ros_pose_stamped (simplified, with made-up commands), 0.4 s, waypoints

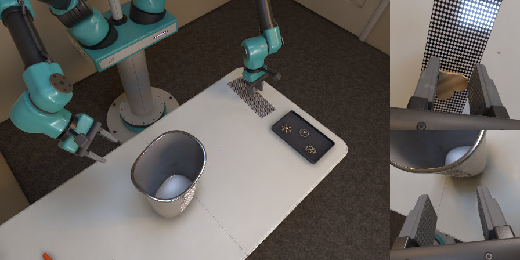R 728 -454 313, 52 44 -74, 41 -88 -23, 50. L 723 203 60, 31 -1 -95, -1 -100 1, 36. Camera 1149 -512 963, -41 36 -84, 65 76 1
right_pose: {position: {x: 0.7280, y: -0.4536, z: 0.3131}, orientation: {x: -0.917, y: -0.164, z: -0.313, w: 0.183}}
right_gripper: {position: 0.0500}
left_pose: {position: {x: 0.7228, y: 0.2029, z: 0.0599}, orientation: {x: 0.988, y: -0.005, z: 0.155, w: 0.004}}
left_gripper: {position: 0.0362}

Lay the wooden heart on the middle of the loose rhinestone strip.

left_pose: {position: {x: 0.7227, y: 0.2027, z: 0.0507}, orientation: {x: 0.988, y: -0.005, z: 0.155, w: 0.003}}
left_gripper: {position: 0.0014}
